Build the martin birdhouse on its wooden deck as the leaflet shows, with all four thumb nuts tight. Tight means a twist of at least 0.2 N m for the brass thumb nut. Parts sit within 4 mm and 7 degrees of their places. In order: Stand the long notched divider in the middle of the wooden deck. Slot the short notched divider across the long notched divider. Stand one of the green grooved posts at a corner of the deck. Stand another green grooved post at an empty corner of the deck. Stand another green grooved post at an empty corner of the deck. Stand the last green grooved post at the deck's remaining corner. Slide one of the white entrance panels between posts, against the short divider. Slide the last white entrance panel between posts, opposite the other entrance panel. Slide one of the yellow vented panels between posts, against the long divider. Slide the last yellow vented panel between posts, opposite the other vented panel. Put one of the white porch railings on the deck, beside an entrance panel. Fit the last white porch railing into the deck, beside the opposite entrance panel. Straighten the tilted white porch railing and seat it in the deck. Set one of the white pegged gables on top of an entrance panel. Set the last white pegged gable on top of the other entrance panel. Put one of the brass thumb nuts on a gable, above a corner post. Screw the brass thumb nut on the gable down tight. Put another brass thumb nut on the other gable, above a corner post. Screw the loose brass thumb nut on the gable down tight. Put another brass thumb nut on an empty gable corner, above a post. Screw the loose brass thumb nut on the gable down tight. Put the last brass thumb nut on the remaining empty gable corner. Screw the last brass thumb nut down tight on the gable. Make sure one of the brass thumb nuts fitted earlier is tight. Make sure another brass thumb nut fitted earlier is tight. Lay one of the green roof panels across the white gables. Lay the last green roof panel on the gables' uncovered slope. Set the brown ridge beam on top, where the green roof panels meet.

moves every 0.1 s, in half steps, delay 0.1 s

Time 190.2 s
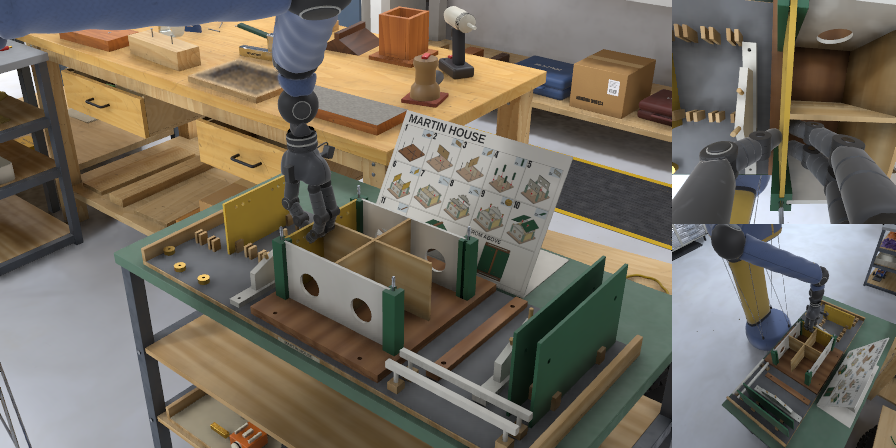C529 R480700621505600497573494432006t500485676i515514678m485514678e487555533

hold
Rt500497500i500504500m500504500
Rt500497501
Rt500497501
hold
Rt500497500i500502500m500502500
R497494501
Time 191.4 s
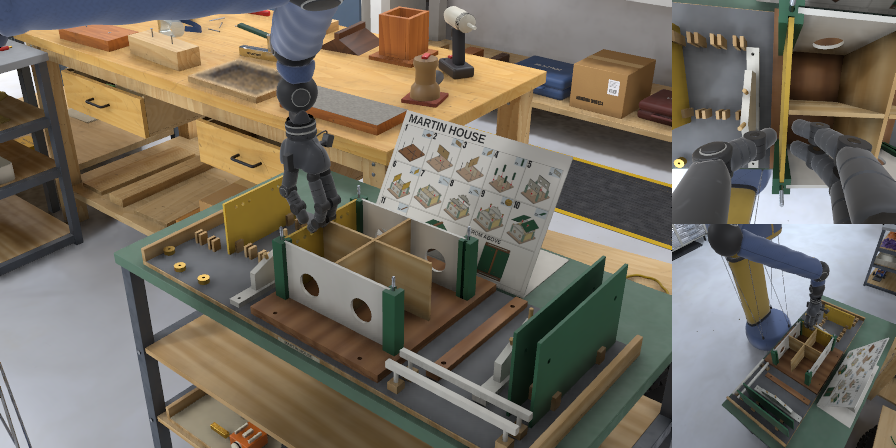C529 R478691623505600498573494432018t500479677i515520678m485520678e487550532

R451462567
R440488580
R436502585498500499500e475510595
R438506586498500499500e469510599
R436508583
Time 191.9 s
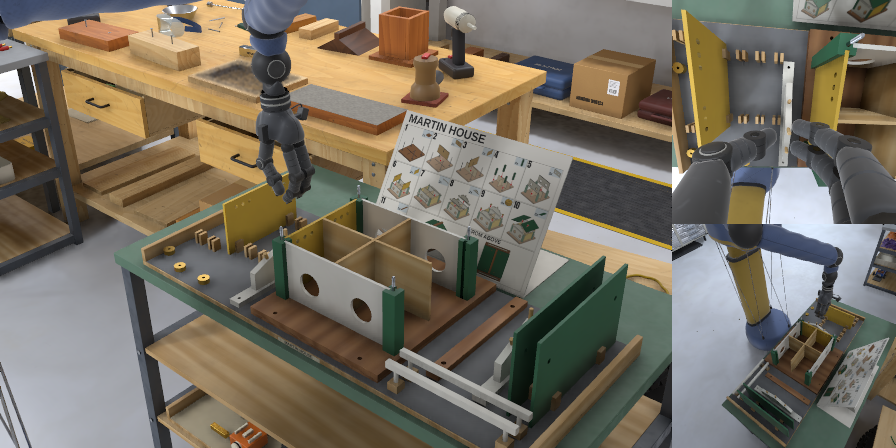C529 R463687644506600496573493432018t500479677i515520678m485520678e481549554

R436510583500498500500
R438510584
R439512582
R449516567
R462520546
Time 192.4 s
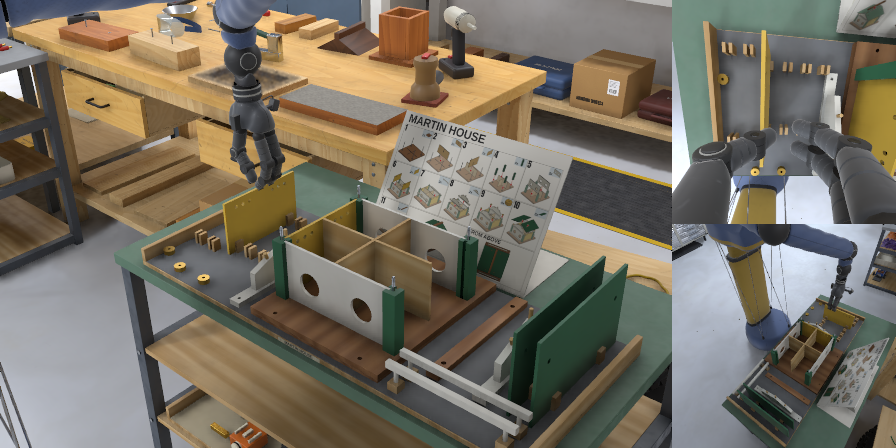C529 R447691666505600496574493433018t500479677i515520678m485520678e471555577

R479520524
R493516508
R497510501
hold
R496500501
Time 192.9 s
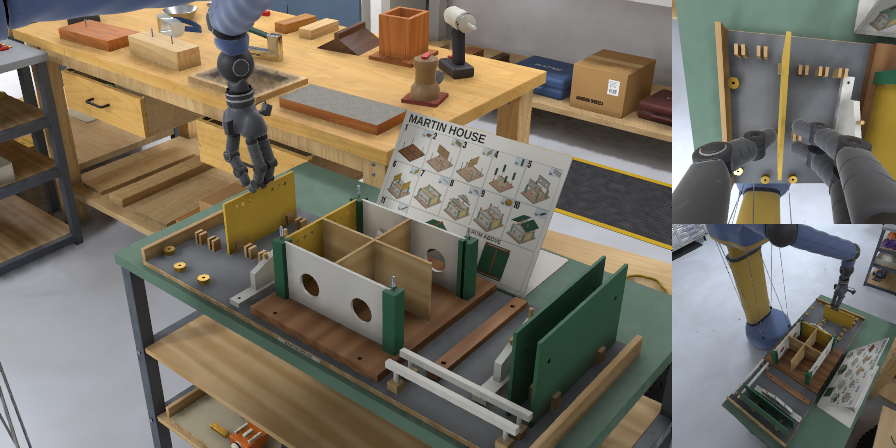C529 R445696669505600496574494433018t500479677i515520678m485520678e469558581

hold
hold
hold
R498504499
R496512499
R494524500
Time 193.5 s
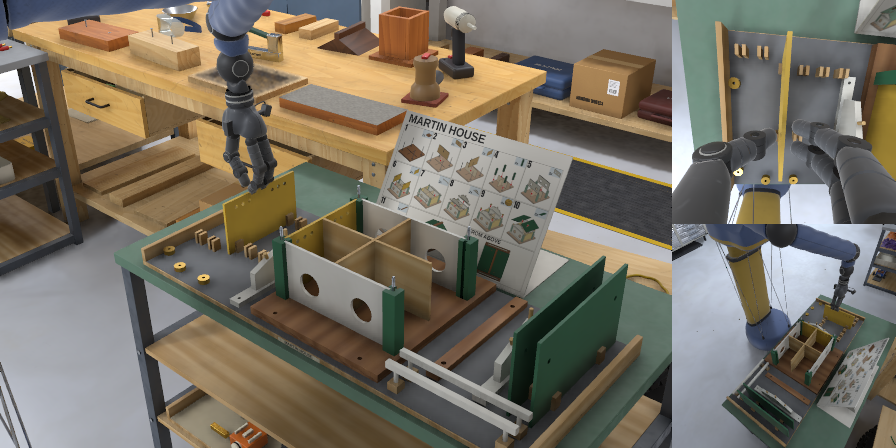C529 R445697670505600496574494433018t500479677i515520678m485520678e469560581

R496530501
R497526501
R497514501
R496506499
hold
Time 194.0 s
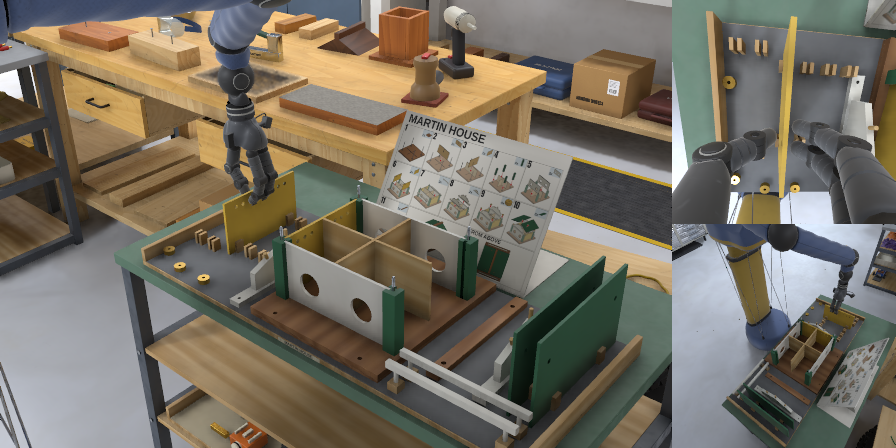C529 R445703670505600496574494433018t500479677i515520678m485520678e468564582

hold
Rt500504500i500495500m500495500
Rt500505500i500494500
Rt500505500m500495500
Rt500505500i500494500m500494500
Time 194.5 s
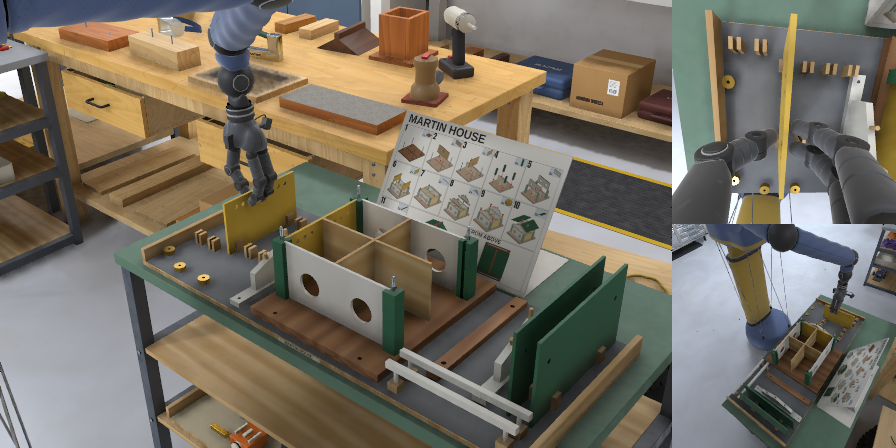C529 R445704669505600496574494433010t500483677i515516679m485516678e468564582

Rt500505500i500494500m500495500
Rt500505500i500494500m500494500
Rt500500499i500498500m500497500
Rt500511495i500490496m500491496
Rt500523488i500482491m500482491
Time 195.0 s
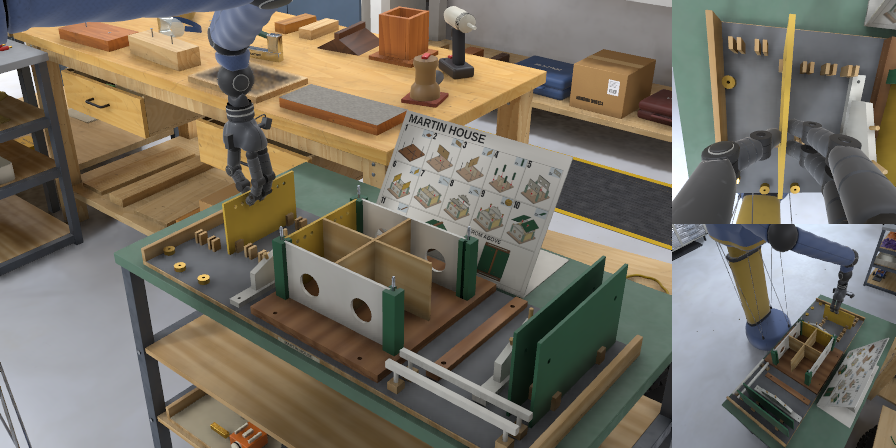C529 R445704669505600496574494433002t500486677i515511679m485511679e468564582

Rt500532482i500475487m500476487
Ri500476487
Ri500475487
hold
R496494501
hold
R497496501
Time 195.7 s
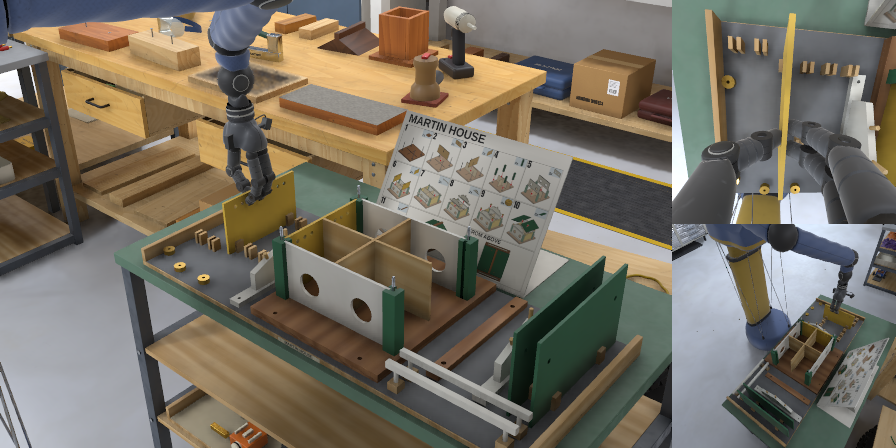C529 R444703670505600496574494433000t500488676i515510678m485510678e468564582

hold
hold
R496484501
R497468501
R501442496
R508422488
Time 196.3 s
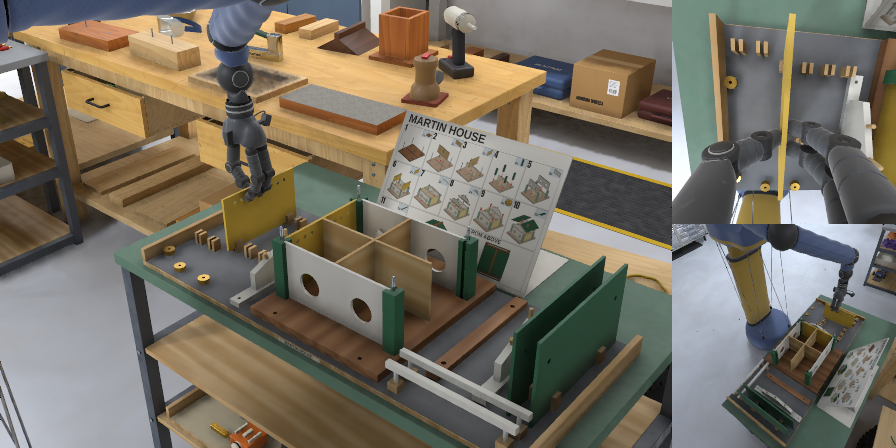C529 R444699670505600496574494433000t500488676i515510678m485510678e469559580

R526418469498500499500e521444465
R545424452e526444450
R552428442
R556432439
R556434439497500501500
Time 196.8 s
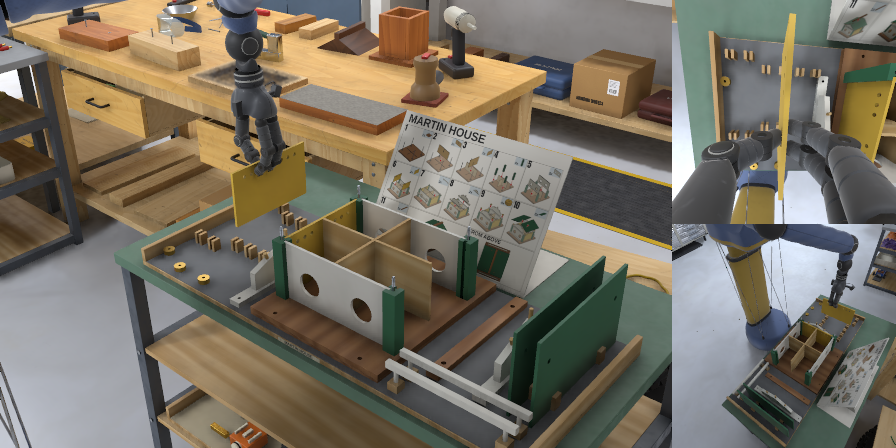C529 R455678658506600496574493433000t500488676i515510678m485510678e477544564

R555432441
R553434440
R553434440
R556436439e516464431
R556442437497500501500e513466433
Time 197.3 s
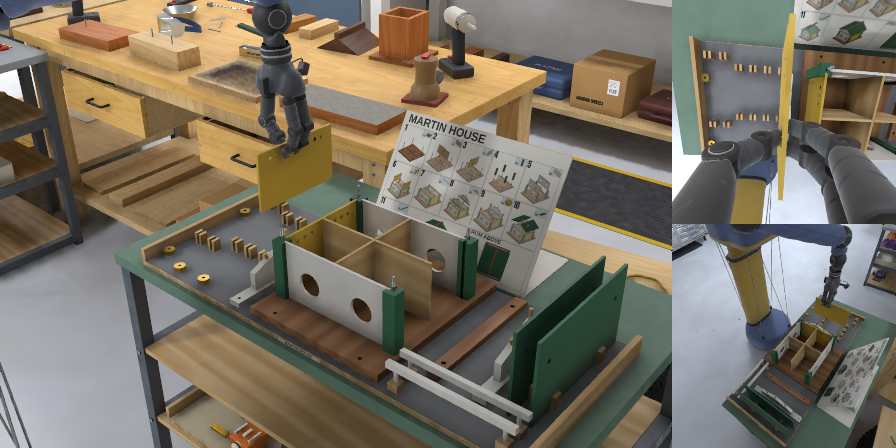C529 R471661641505600496574493433000t500488676i515510678m485510678e483533543

R560448434e511472432
R563456431e510480429
R565466430e509486427
R566476428e508494431
R567488424e508502431
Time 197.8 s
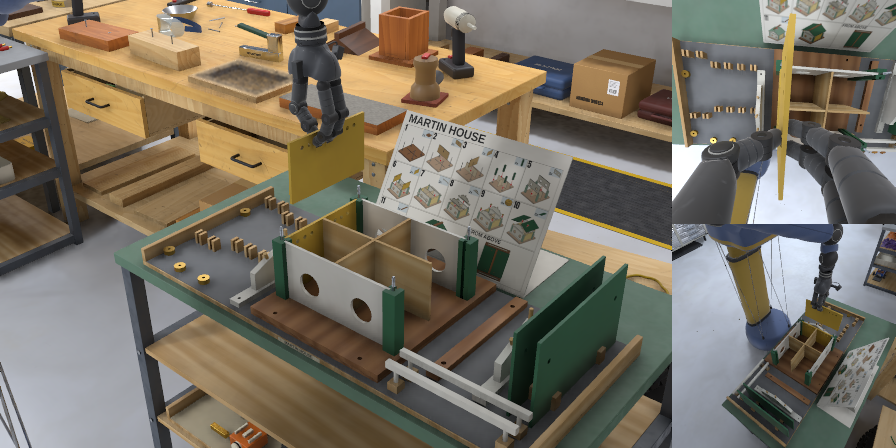C529 R489650622505600495574493433000t500488676i515510678m485510678e486526522

R567498424497500501500e506504434
R567504426
R567504426
R567504424
R567504424
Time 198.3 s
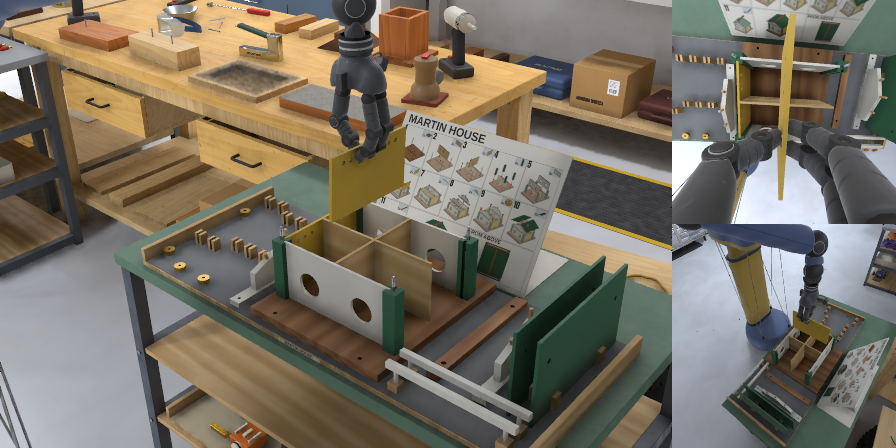C529 R509650601504600494574494433000t500488676i515510678m485510678e487528503

R567504424e500510453
R567506424498502499500e498508457
R566510428e499514461
R561520430e501520468
R540532455e503524486
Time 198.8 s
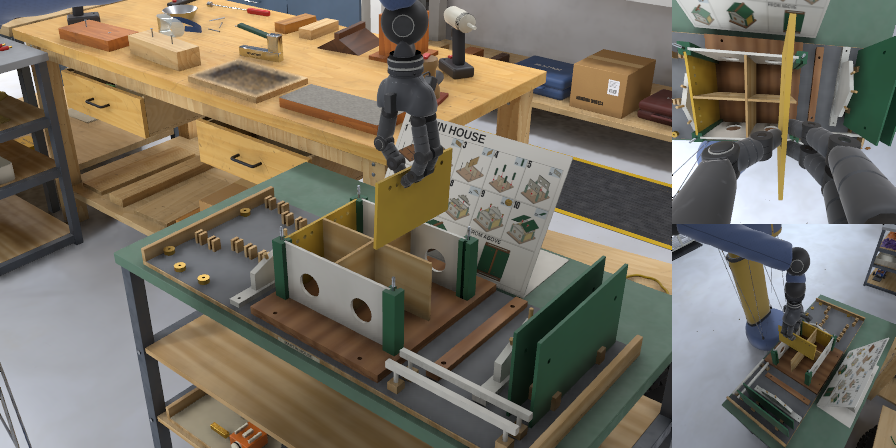C529 R529654581503600494573494432000t500488676i515510678m485510678e486531490

R516540478e504526499
R502534494e504522506
R496520501
R495506502
R496502501
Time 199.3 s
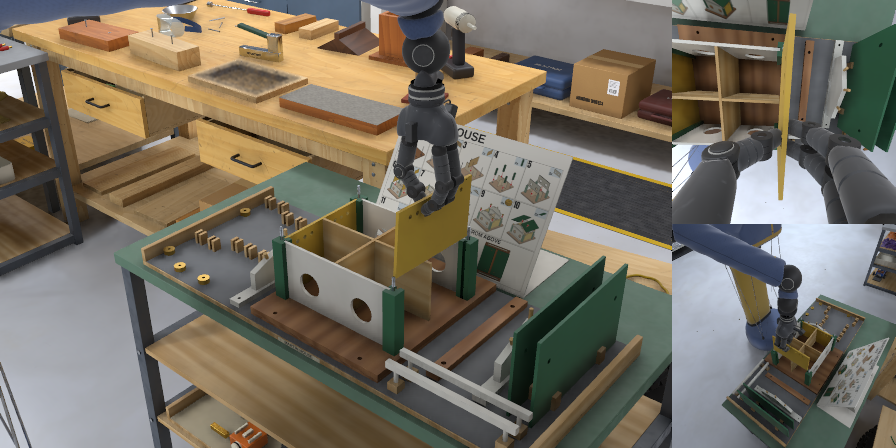C529 R533663576503600493573493432000t500488676i515510678m485510678e487534490

hold
hold
hold
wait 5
R497496501
hold
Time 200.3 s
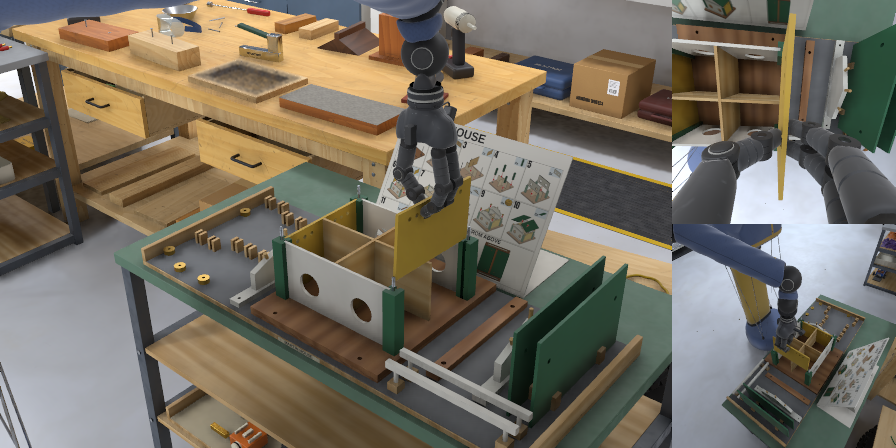C529 R533663576503600493573493432000t500488676i515510678m485510678e487535490

hold
R496494501
hold
R496498499
R498504499
R500508500
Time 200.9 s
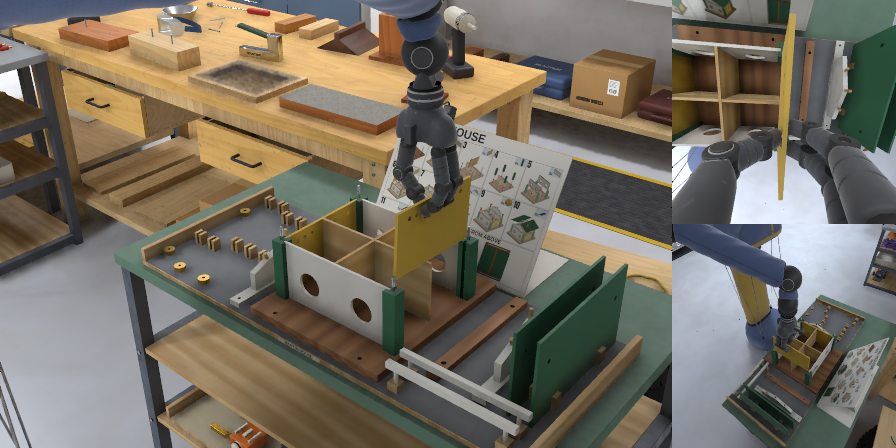C529 R533664576503600493573493432000t500488676i515510678m485510678e487535490

R498506499
R496504499
R498504499
R497504501
R498502506
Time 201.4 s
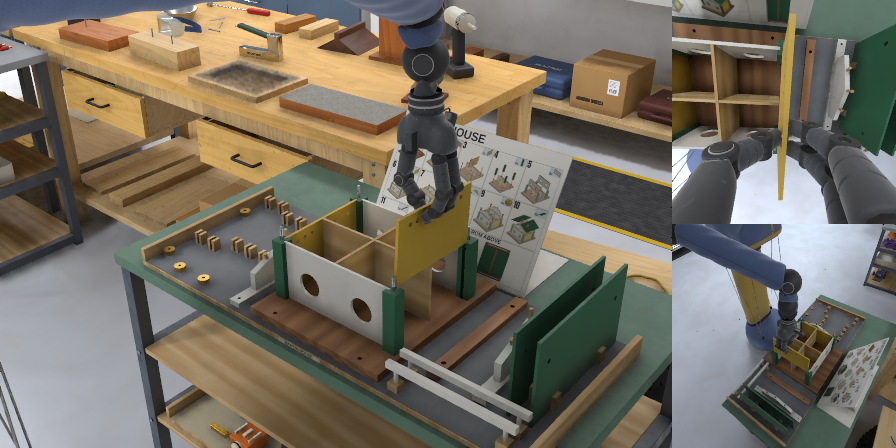C529 R534667576503600493573493432000t500488676i515510678m485510678e487537491

R498500506500502500500
R497500503
R497500501
R499500497500498500500
R499498496500496500500
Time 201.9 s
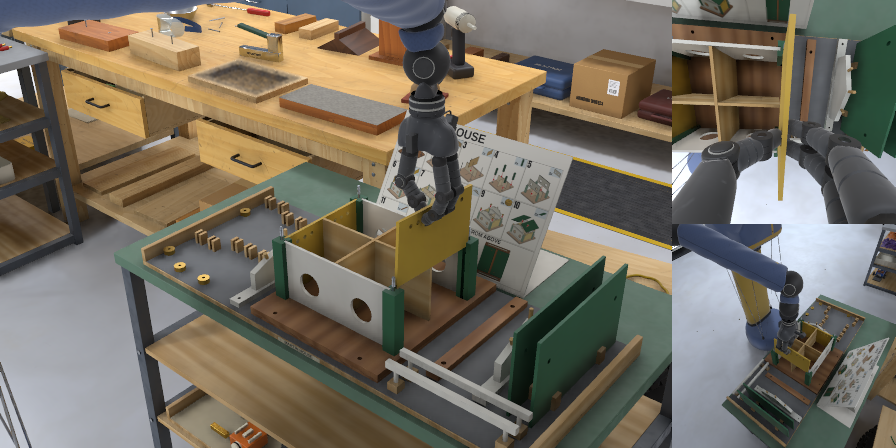C529 R534668577503600493573493432000t500488676i515510678m485510678e488537492

R499498496500496500500
hold
R495498502
R491500501503502497500
R487504495505502493500
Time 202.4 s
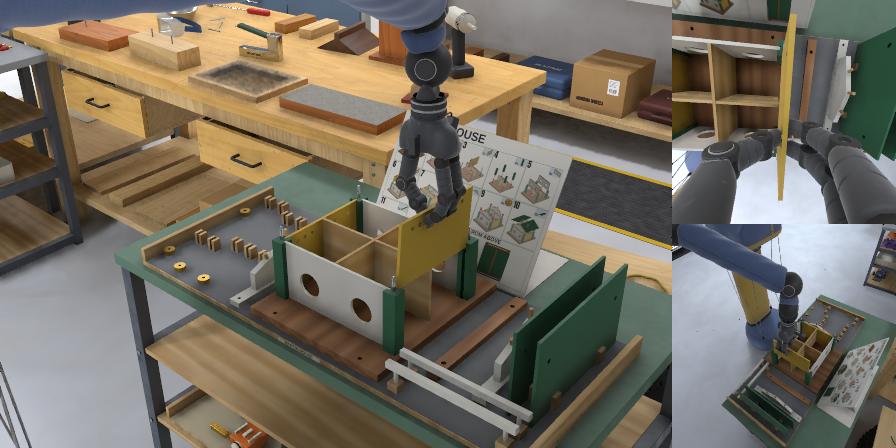C529 R534668577503600493574493433000t500488676i515510678m485510678e487537491

R488504492505502493500
hold
R496496501
hold
hold
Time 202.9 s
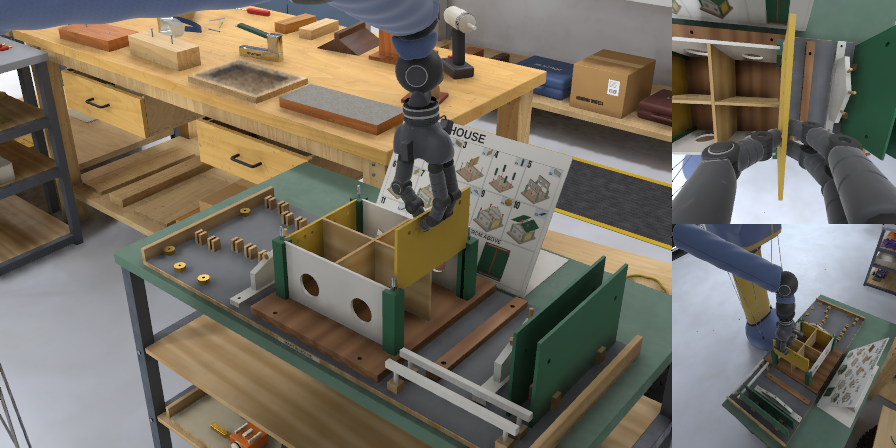C529 R533670576507600496573492432000t500488676i515510678m485510678e487538488

R496506499
R496518499
R498534499
R497548501
R496562501
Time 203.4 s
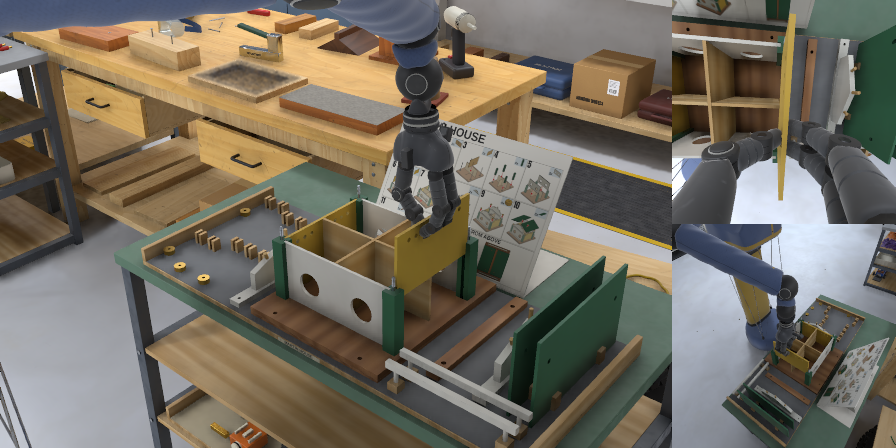C529 R533676576506600496573492432000t500488676i515510678m485510678e488542490

R496568501e505536521
R496568499e505534523
R496560501t500529484i500474486
R496546499
R498528499
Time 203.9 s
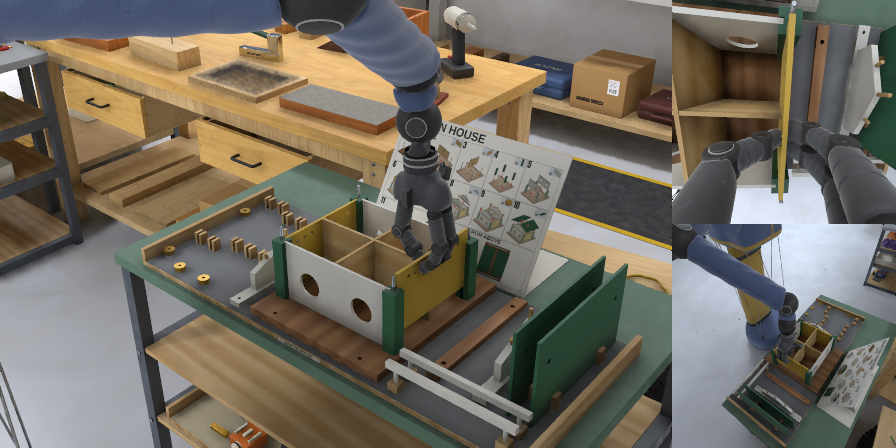C529 R533695576506600495573492432000t500488676i515510678m485510678e489551495

R496518501
R496510501
R496504501
hold
hold
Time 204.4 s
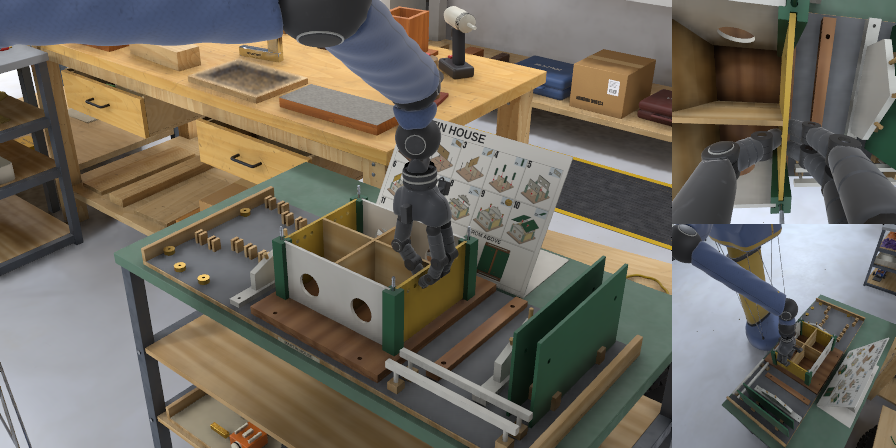C529 R533699576506600496573492432000t500488676i515510678m485510678e489553496

R498498499t500522488i500480490m500482491
Rt500508497i500493497m500494498
Rt500499500i500501500m500501500
Rt500498500i500502500m500502500
Rt500497500i500503500m500503500
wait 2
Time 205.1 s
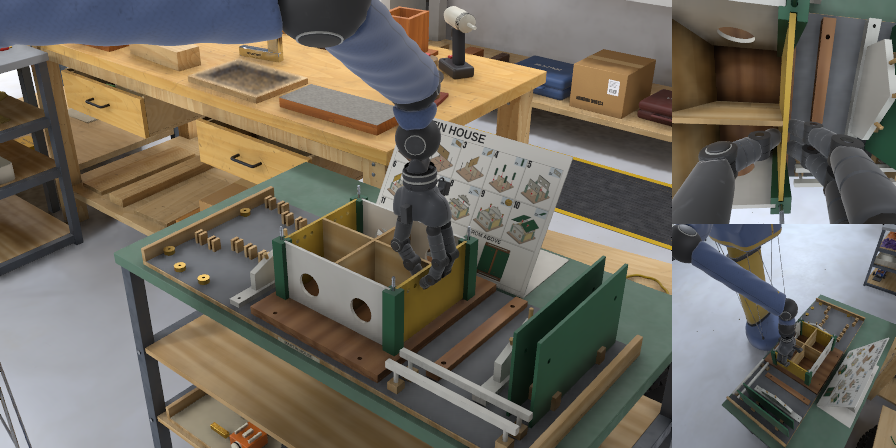C529 R533700576506600496573492432006t500484676i515513678m485513678e489553496

Ri500503500m500502500
Rt500497500i500505500m500504500
Rt500496500m500505500
hold
Rm500502500
Rt500498501i500502500m500502500
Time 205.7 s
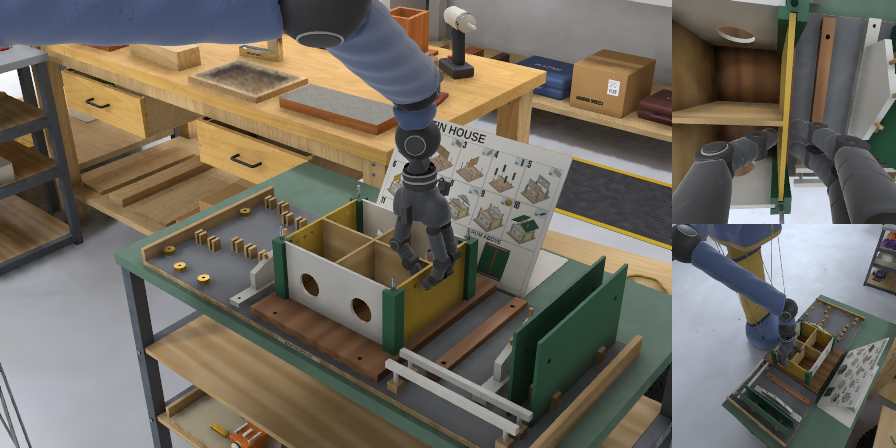C529 R533700576506600496573492432015t500480676i515518679m485518678e489553496

R496494501
R496488501t500499500m500501500
R497472501
R498454499
R496436499
R497428501
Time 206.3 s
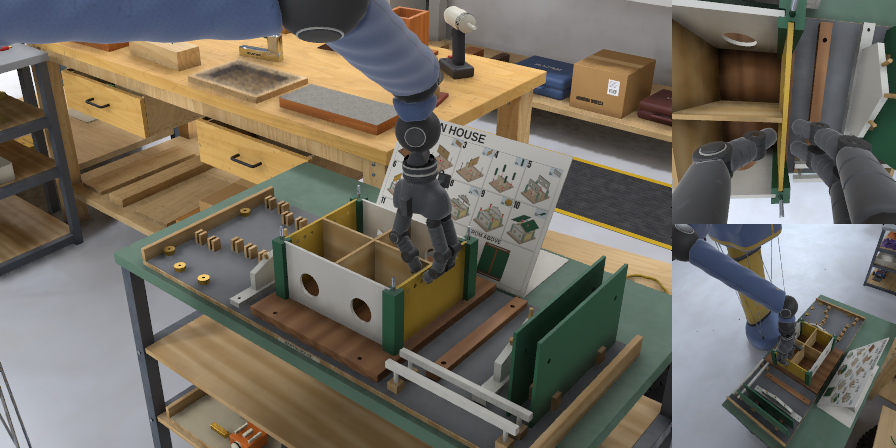C529 R533693576507600496573492432018t500479676i515520679m485520678e489548492

R497442501
R497464501
R497482501
hold
hold
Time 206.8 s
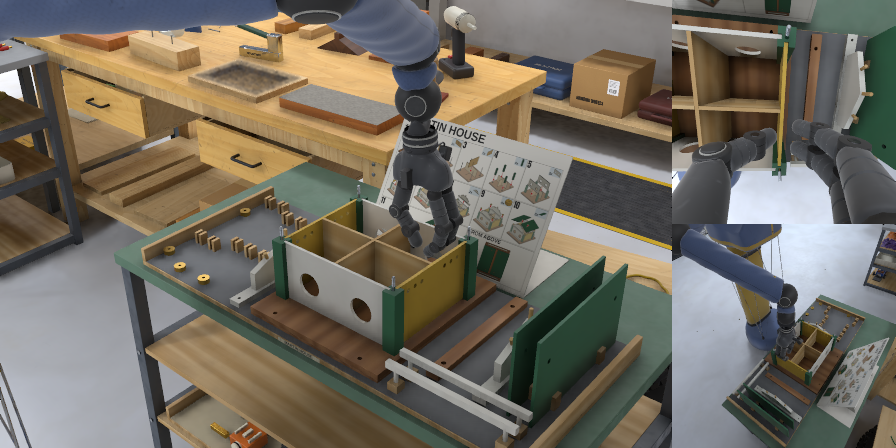C529 R533682576507600496573492432018t500479676i515520679m485520678e488544490

hold
hold
hold
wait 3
B503498500
B510490500
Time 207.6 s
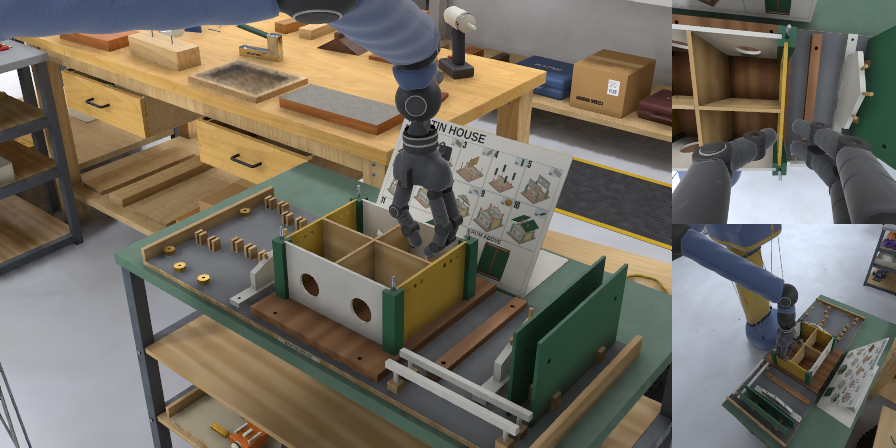C529 R533682576507600496573492432018t500479676i515520679m485520678e489544491

B520480500
B527473500
B530470500
B527473500
R491488501 B520481499
